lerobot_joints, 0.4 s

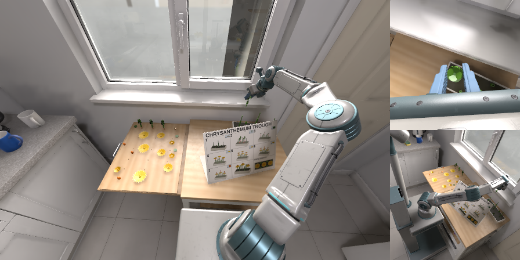R joints 46 55 61 67 -36 51 -21, 765 -141 296, 49 21 -85, 41 -91 1, 25. Torso joints 535. Base. Head 3 46. Camera 4 154 768, 70 3 -72, 5 -100 0
{"j1.pos": 46.3, "j2.pos": 54.8, "j3.pos": 60.8, "j4.pos": 67.0, "j5.pos": -35.6, "j6.pos": 51.2, "j7.pos": -20.8, "grip.pos": 23, "t1.pos": 534.9, "forward.pos": 0.0, "left.pos": 0.0, "turn_left.pos": 0.0, "pan.pos": 2.8, "tilt.pos": 45.7}

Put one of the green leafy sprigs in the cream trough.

{"j1.pos": 53.8, "j2.pos": 58.5, "j3.pos": 62.5, "j4.pos": 58.9, "j5.pos": -32.3, "j6.pos": 58.9, "j7.pos": -34.4, "grip.pos": 0, "t1.pos": 535.0, "forward.pos": -0.1, "left.pos": 0.0, "turn_left.pos": 0.0, "pan.pos": 2.8, "tilt.pos": 45.7}
